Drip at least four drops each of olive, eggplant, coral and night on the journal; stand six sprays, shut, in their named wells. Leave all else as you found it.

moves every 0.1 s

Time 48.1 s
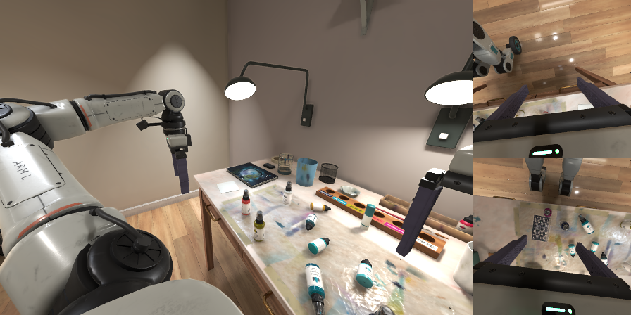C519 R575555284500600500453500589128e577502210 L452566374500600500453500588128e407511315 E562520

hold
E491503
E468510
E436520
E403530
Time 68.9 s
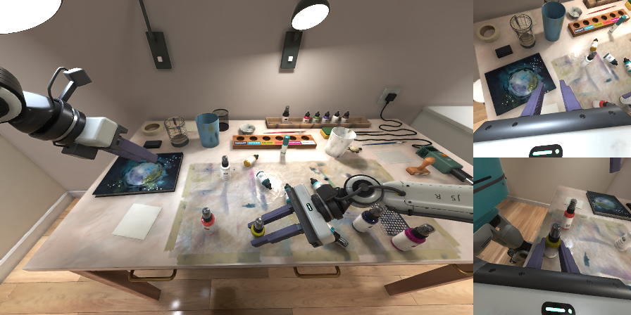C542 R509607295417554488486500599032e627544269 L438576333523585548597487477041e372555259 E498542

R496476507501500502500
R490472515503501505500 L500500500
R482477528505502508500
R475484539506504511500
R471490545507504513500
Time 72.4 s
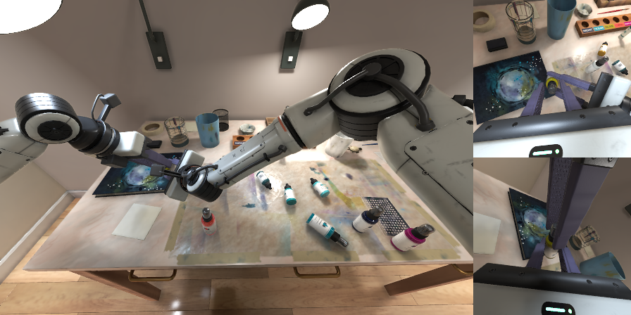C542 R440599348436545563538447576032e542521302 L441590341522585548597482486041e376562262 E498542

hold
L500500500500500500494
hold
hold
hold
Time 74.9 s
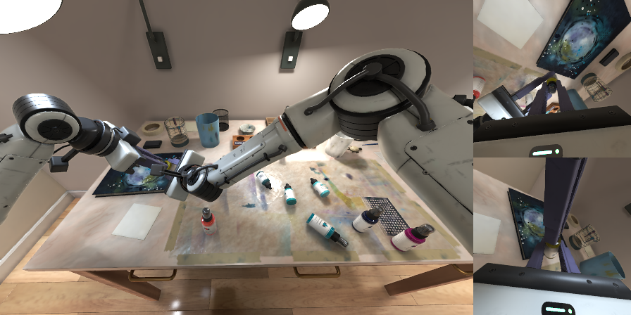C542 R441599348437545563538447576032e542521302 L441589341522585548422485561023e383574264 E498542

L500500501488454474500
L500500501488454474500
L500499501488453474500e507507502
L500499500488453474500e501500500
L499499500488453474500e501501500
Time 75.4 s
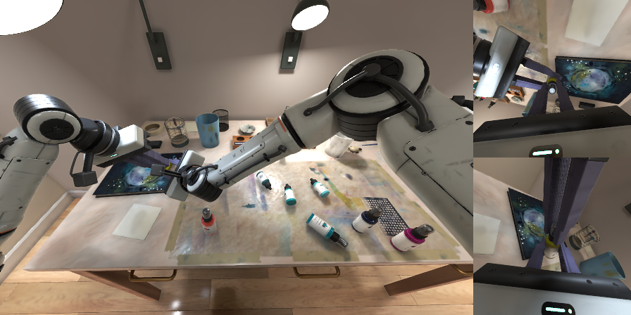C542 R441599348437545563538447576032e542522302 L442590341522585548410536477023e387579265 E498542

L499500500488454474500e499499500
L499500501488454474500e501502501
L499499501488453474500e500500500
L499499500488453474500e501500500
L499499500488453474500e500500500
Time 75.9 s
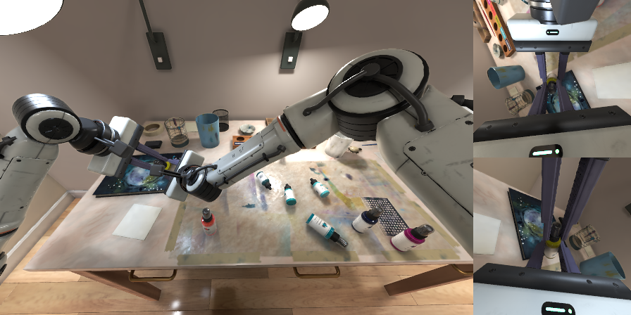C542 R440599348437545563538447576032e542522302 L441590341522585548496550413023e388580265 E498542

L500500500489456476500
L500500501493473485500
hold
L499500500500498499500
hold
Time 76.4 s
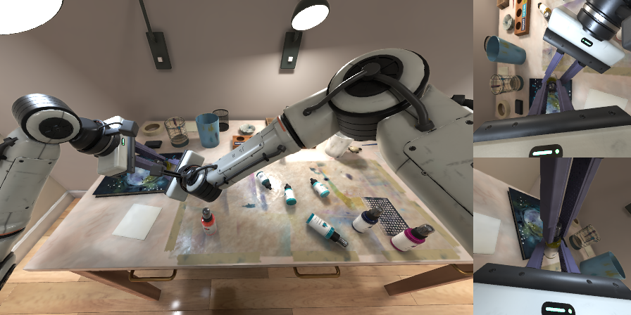C542 R440599348437545563538447576032e542521302 L442589341522585548524543413023e389582266 E498542

hold
L499500500500500501510
L499500500500500501509
hold
hold
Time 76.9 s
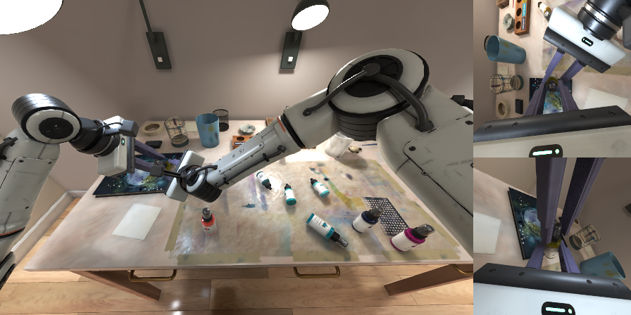C542 R441599348437545563538447576032e542521302 L441589341522585548524543413033e389582266 E498542

L500500500501503502500
L501500500505520511500
L501500500510537521500
L500500500512545525500
L500500500512547526500
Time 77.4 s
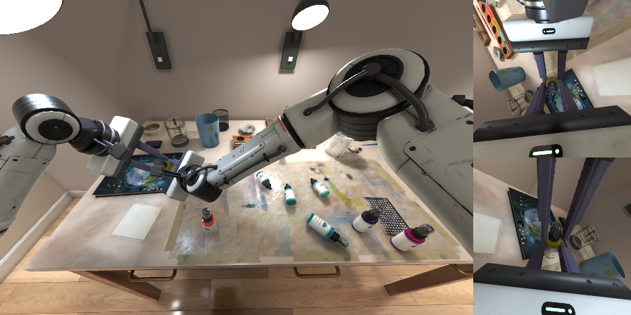C542 R441599348437545563538447576032e542521302 L441589341522585548461553425032e385577264 E498542

L500500499512546526500
L500500500512546526500
L500500500512547527500
L500500500512546527500
L500500499512546526500
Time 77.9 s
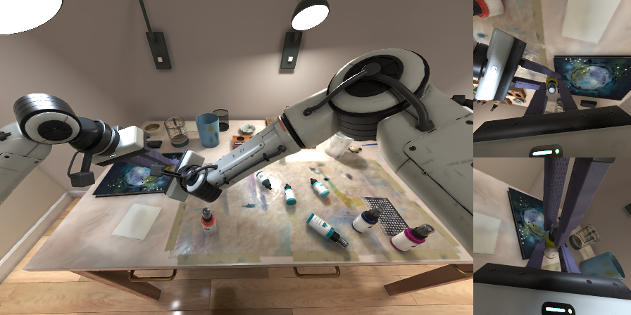C542 R441599348437545563538447576032e542521302 L441589341522585548403525500032e380570263 E498542

L500499500512547526500
L500500500512546526500
L500500500512546526500
L500500500512546527500
L500500500512546527500
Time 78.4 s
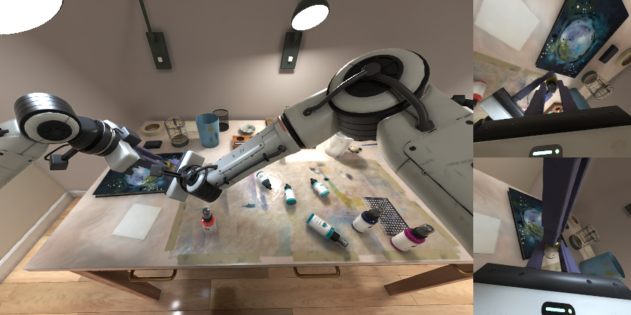C542 R441599348437545563538447576032e542521302 L441589341522585548440472575032e377565262 E498542

L500500500512547526500
L500500500512547526500
L500499500512546526500
L500499500512546526500
L500500500513547526500
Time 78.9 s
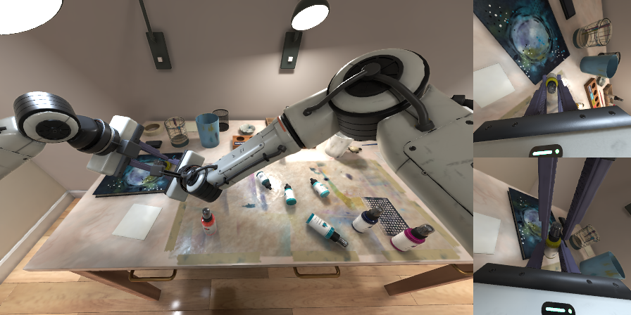C542 R441599348437545563538447576032e542521302 L441589341522585548536447577032e375560262 E498542

L500501500513547526500
L500500500512546526500
L500500500512546527500
L500500500512546526500
L500500500511543524500
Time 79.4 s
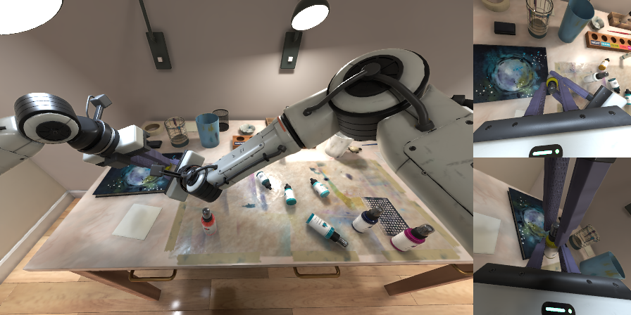C542 R441599348437545563538447576032e542521302 L441590341522585548597478495032e373556261 E498542

L500500500507527515500
L500499500503510505500
hold
L500500500500500500494
hold
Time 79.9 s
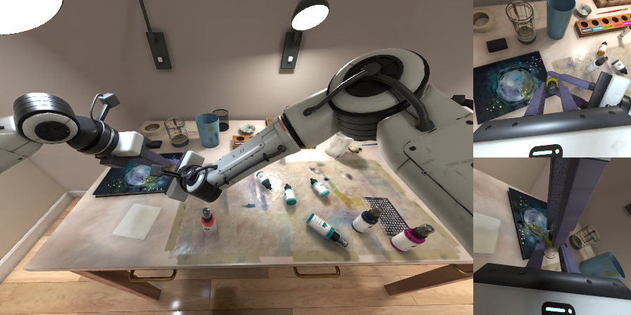C542 R441599348437545563538447576032e542521302 L441589341522585548597482486032e373556260 E498542

hold
hold
L500500500500500500494
hold
L500500500500499500494
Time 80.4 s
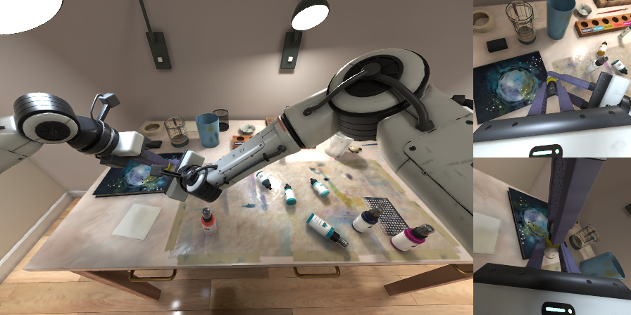C542 R441599348437545563538447576032e542521302 L441589341522585548597482486023e373556261 E498542

hold
L500500500499497498500
L500500500495481489500
L500500500490463479500
L500500500488455475500
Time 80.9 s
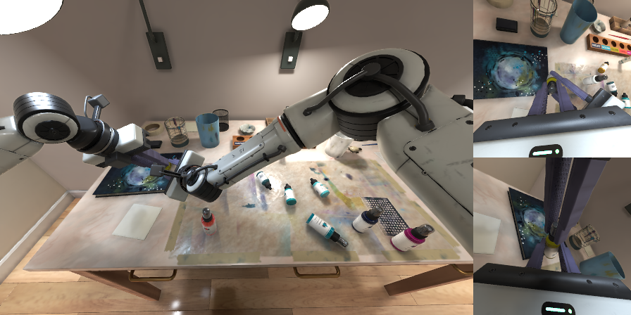C542 R441599348437545563538447576032e542521302 L441589341522585548589462525023e374557261 E498542

L500500500488454474500e501504500
L500500499488454474500
L500500499488453474500
L501500500488453474500
L500500500488453474500
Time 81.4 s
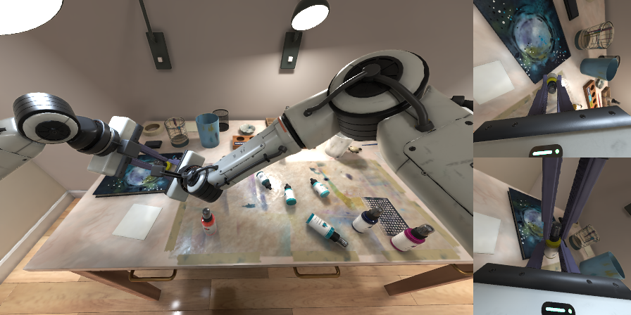C542 R441599348437545563538447576032e542522302 L441589341522585548512449585023e375560261 E498542

L500499500488454474500
L500499500488454474500
L500500500488453474500
L500500500488453474500
L500500501488453474500
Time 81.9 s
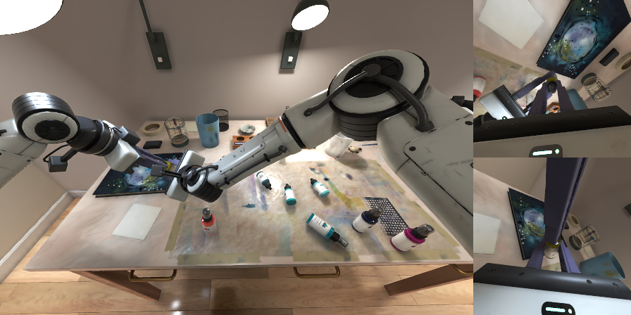C542 R441599348437545563538447576032e542522302 L441589340522585548417491555023e377566262 E498542

L500499501488453474500e503505502
L500500500488453474500
L500499500488453474500
L500500500488453474500
L500500501488454474500
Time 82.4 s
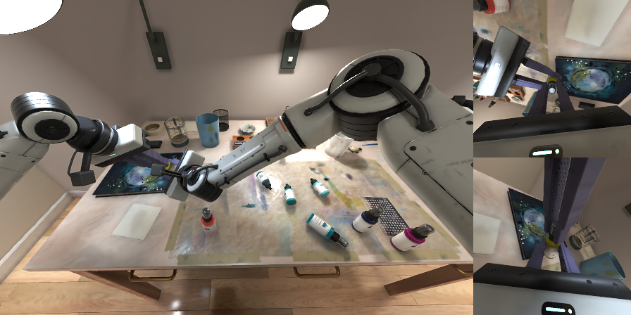C542 R441599348437545563538447576032e542522302 L441589340523585548410537477023e379569263 E498542

L499500500488454474500
L499500500488453474500
L500500500488453474500
L500500501487453474500
L499500501487454474500
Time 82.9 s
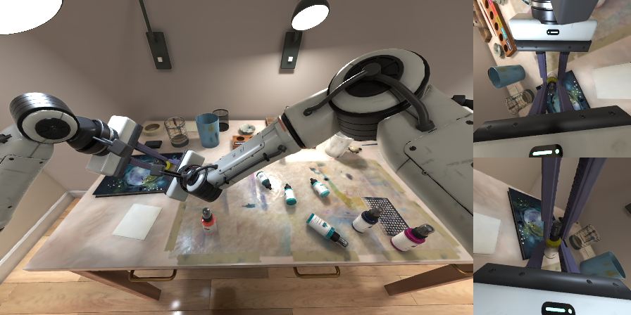C542 R441599348437545563538447576032e542522302 L441589340523585548487551415023e384576264 E498542

L499499500489457476500
L499497498493473485500
L499496497
L499497498500499500500
hold
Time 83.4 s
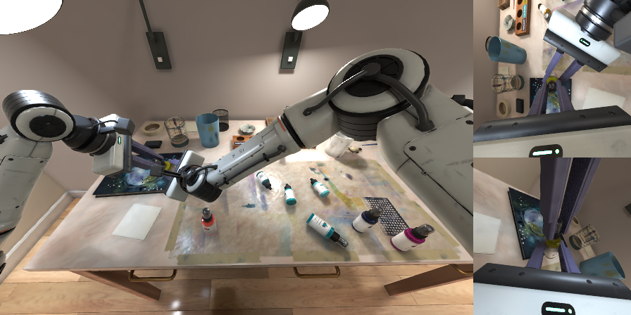C542 R441599348437545563538447576032e542521302 L441588340522585548524543413023e387580265 E498542

hold
L500500500500500500500
L500499500
L498491495e494491500
L495481489e486481499
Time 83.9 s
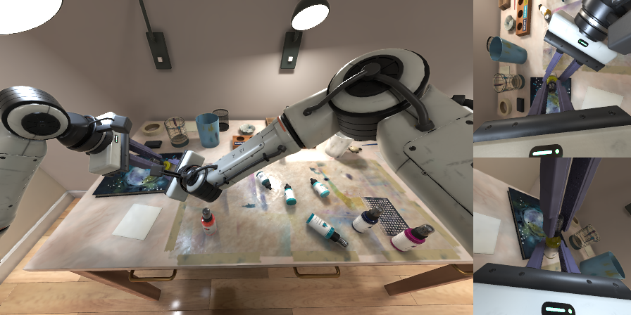C542 R441599348437545563538447576032e542521302 L440585338522585548524544413023e386578265 E498542

L493471483e479469497
L491466481e476462494
L491472485e483471494
L491484492e491485495
L482495505
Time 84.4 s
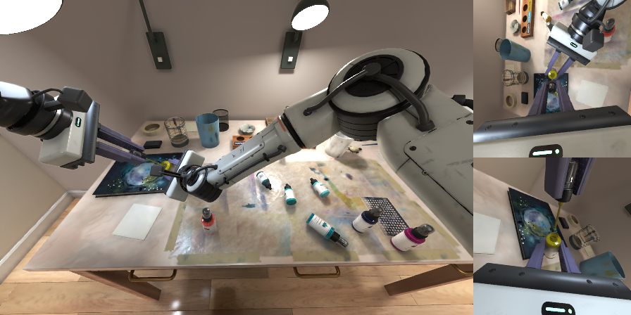C542 R441599348437545563538447576032e542521302 L435572331522585548524544413023e377564263 E498542

L470504516
L464518520
L464529521
L464535520
L466536519e497511483
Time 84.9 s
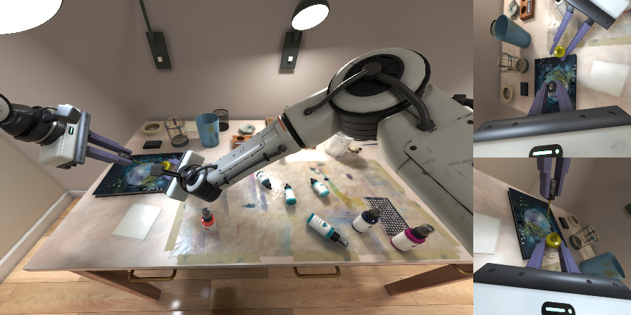C542 R441599348437545563538447576032e542521302 L416585342523585548523543413023e372565253 E498542

L474528514e501511491
L485518509
L494508504
hold
hold
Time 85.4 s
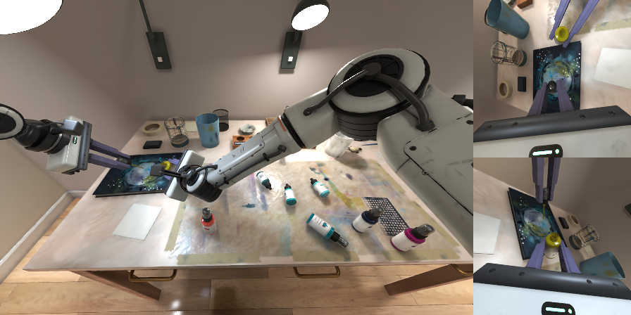C542 R441599348437545563538447576032e542521302 L410592345522585548524543413023e373569250 E498542

L502500499
L502500499
hold
L501499499
L502500499
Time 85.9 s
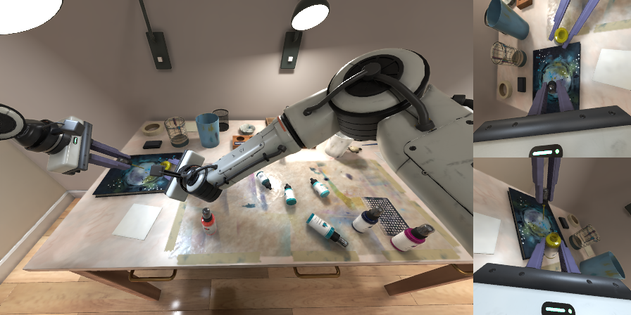C542 R441599348437545563538447576032e542521302 L411592345522585548524543413023e373569250 E498542

hold
L502500500
hold
L501500499
L501500499
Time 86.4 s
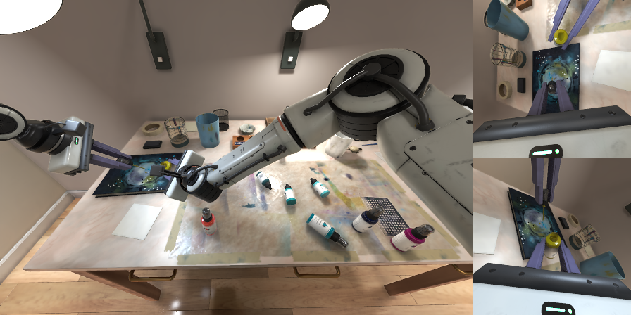C542 R441599348437545563538447576032e542521302 L411592345522585548524543413023e373569250 E498542

hold
L501500500
L502500499
L502500499
hold
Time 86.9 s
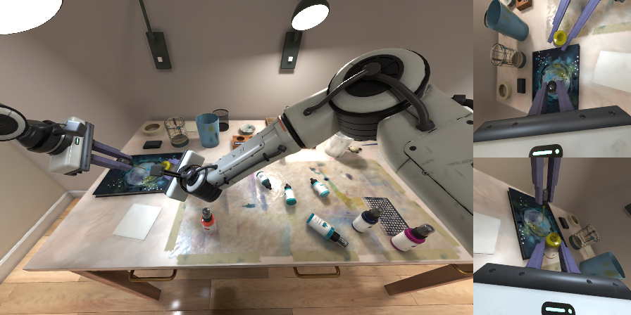C542 R441599348437545563538447576032e542521302 L412592344522585548524543413023e373569250 E498542

L501500500
L502500499
hold
L501500499
hold
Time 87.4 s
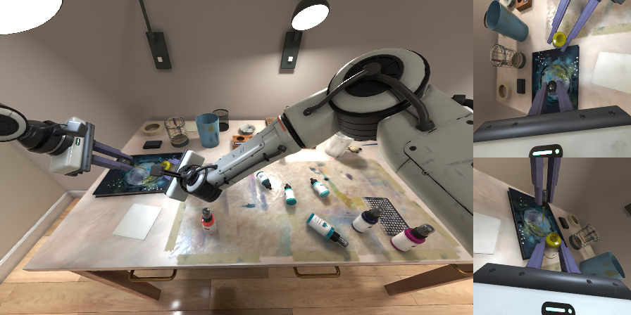C542 R441599348437545563538447576032e542521302 L413592344522585548524543413023e373569250 E498542

L501500500
L502500500
L502500499
hold
L501500499
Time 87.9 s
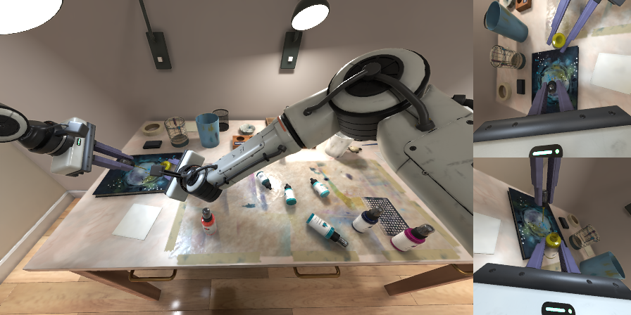C542 R441599348437545563538447576032e542521302 L413592344522585548524544413023e373569250 E498542

hold
L501500500
L501500500
L501500499
L502499499
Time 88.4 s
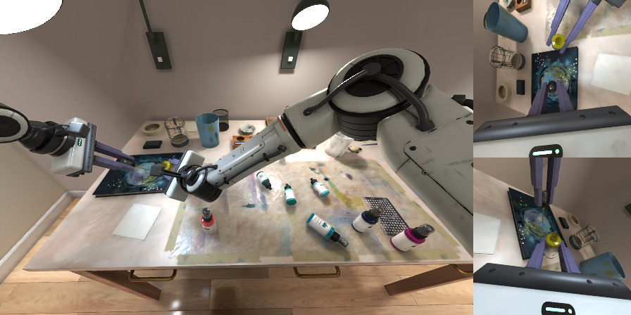C542 R441599348437545563538447576032e542521302 L414592343522585548524543413023e373569250 E498542

hold
L501500500
L501500499
L502500499
hold
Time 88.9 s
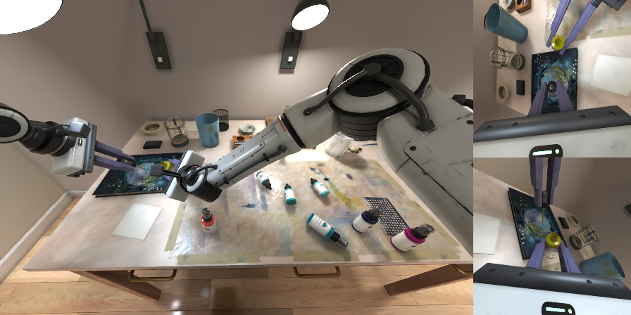C542 R441599348437545563538447576032e542521302 L415592343522585548524543413023e373569250 E498542

L501500499
L501500499
L501500500
L501500500
L501500499
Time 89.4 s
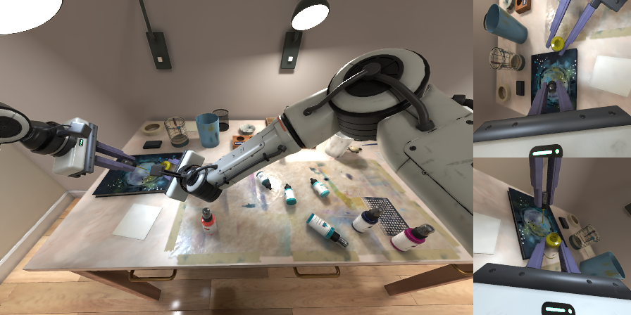C542 R441599348437545563538447576032e542521302 L415592343522585548524543413023e373570250 E498542

L501500499
L501500500
L501500500
hold
hold
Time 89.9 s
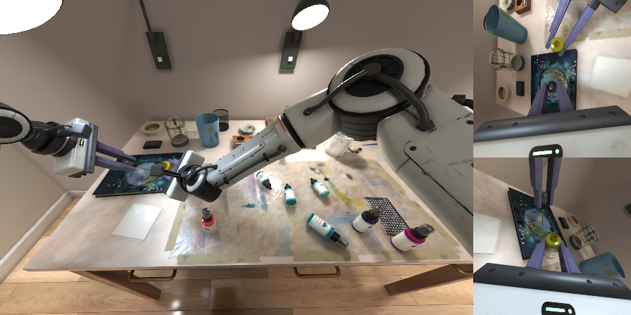C542 R441599348437545563538447576032e542521302 L416592343522585548524543413023e373570250 E498542

L501500499
hold
hold
L501500500
hold
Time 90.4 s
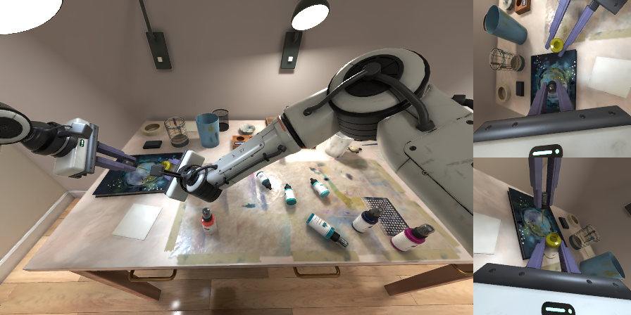C542 R441599348437545563538447576032e542521302 L416592342522585548524543413023e373570250 E498542

L501500499
L501500499
L501500500
L502500500
hold
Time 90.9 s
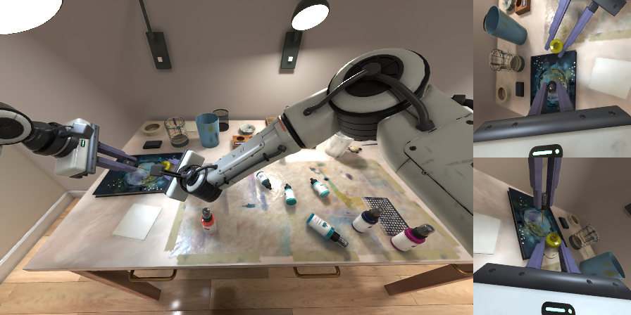C542 R441599348437545563538447576032e542521302 L417592342522585548524543413023e373570250 E498542

L501500499
L501500499
hold
L501500500
hold
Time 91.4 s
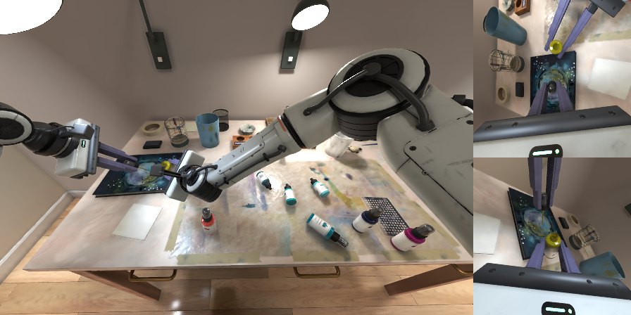C542 R441599348437545563538447576032e542521302 L417592342522585548524543413023e373570250 E498542

L501500499
L501500499
L501500500
L501500500
L501500499
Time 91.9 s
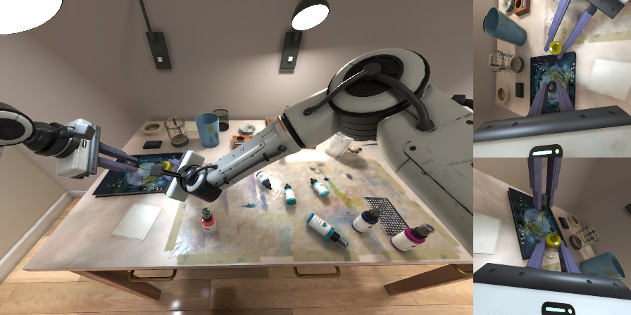C542 R441599348437545563538447576032e542521302 L418592342522585548524543413023e373570250 E498542

hold
hold
L501500500
hold
hold
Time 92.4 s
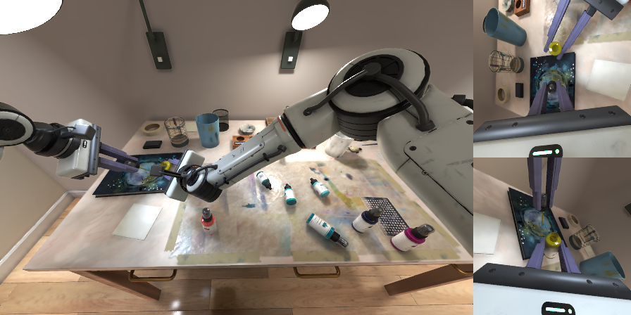C542 R441599348437545563538447576032e542521302 L418592342522585548524543413023e373570250 E498542

hold
L501500499
hold
hold
L501500500
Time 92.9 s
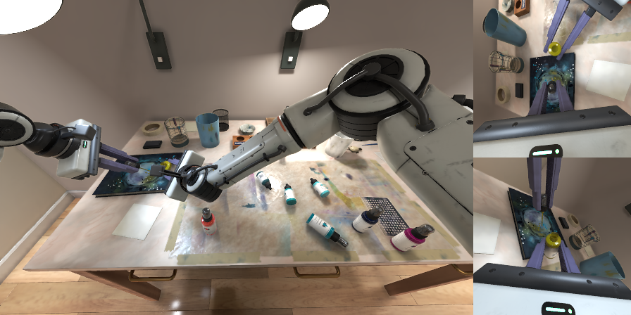C542 R441599348437545563538447576032e542521302 L419592341522585548524543413023e373570250 E498542

hold
hold
hold
L501500499
hold
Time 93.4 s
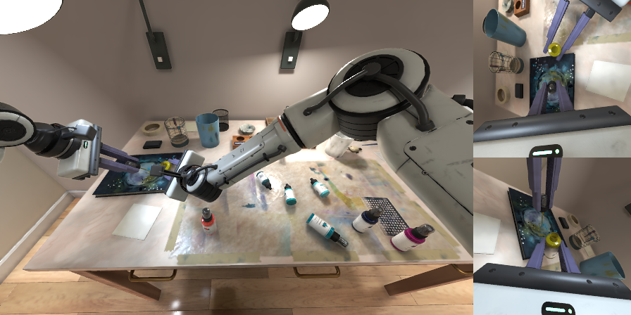C542 R441599348437545563538447576032e542521302 L419592341522585548524543413023e373570250 E498542

hold
hold
L501500500
hold
L501500499
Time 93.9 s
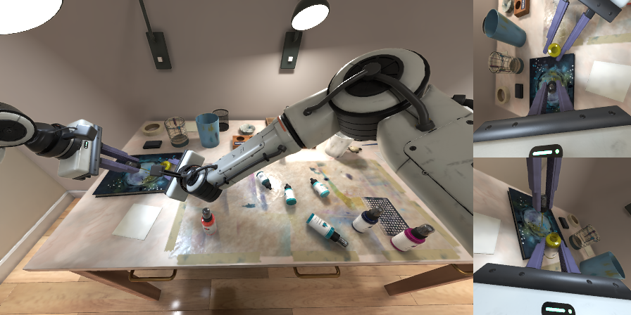C542 R441599348437545563538447576032e542521302 L419592341522585548524543413023e373570250 E498542

hold
hold
L501500500
hold
hold
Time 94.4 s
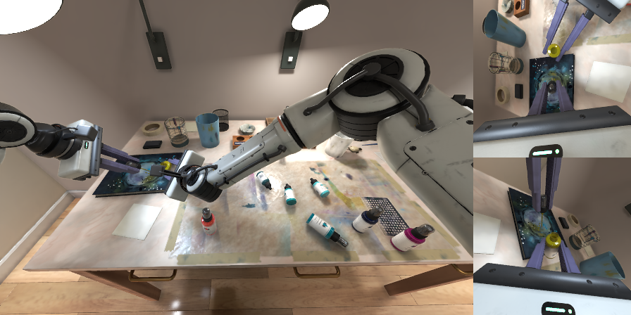C542 R441599348437545563538447576032e542521302 L420592341522585548524543413023e373570250 E498542

L501500499
hold
hold
L500500500
L501500500
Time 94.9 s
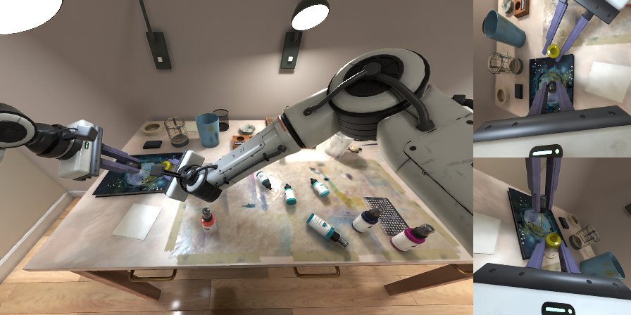C542 R441599348437545563538447576032e542521302 L420592341522585548524543413023e373570250 E498542

hold
hold
hold
L501500499
hold
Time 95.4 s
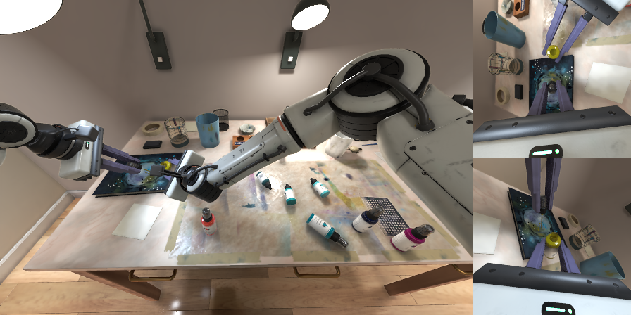C542 R441599348437545563538447576032e542521302 L421592340522585548524543413023e373570250 E498542

hold
hold
L501499500
L502496499
L503493498
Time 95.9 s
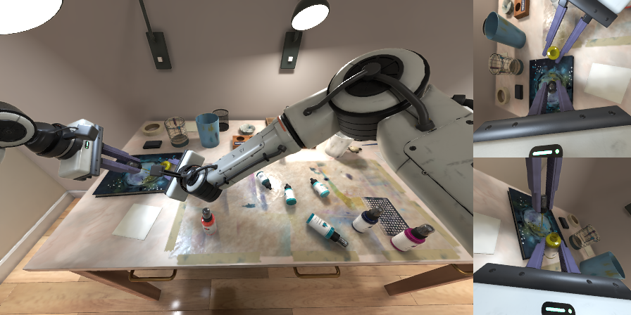C542 R441599348437545563538447576032e542521302 L421591340522585548524543413023e374570250 E498542

L503494498
hold
hold
hold
L507480495
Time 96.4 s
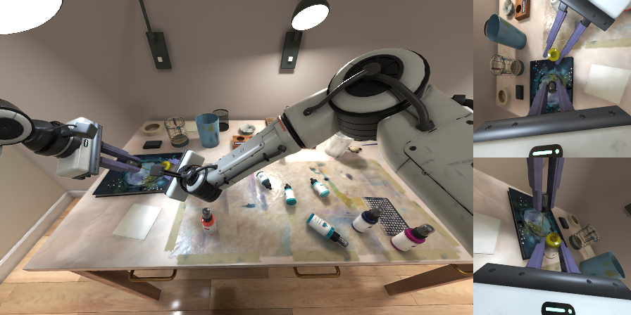C542 R441599348437545563538447576032e542521302 L422589339522585548524543413023e374570251 E498542

L515460490
L521457486499500500500
L526466484e505484522
L526480485e501484513
L523493487e502493508
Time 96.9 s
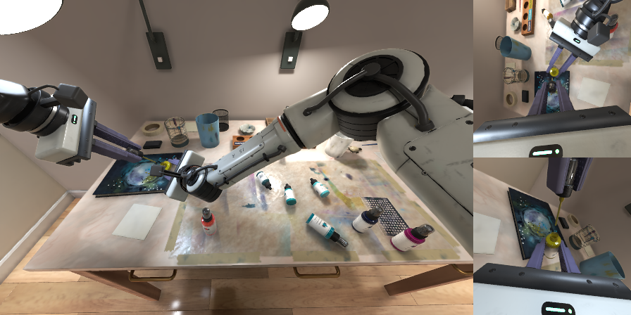C542 R441599348437545563538447576032e542521302 L434571332522585548524543413023e376563262 E498542

L513499492e502499504
L504500498e500500501
hold
hold
L500501500
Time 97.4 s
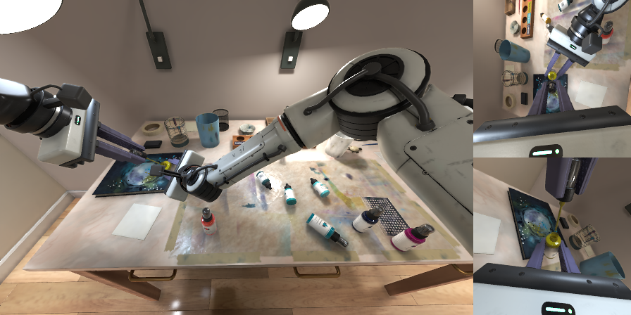C542 R441599348437545563538447576032e542521302 L437571331522585548524543413023e376562263 E498542

L501506503
L503512506
L506520511
L507526515
L507527516501500500500
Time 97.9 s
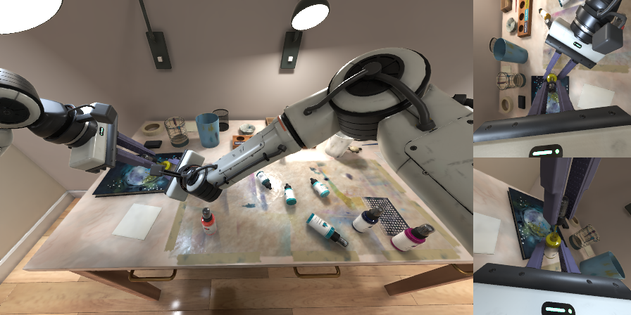C542 R441599348437545563538447576032e542521302 L439581336522585547524542413023e378566263 E498542

L506523513
L504513507
L501504503
hold
hold
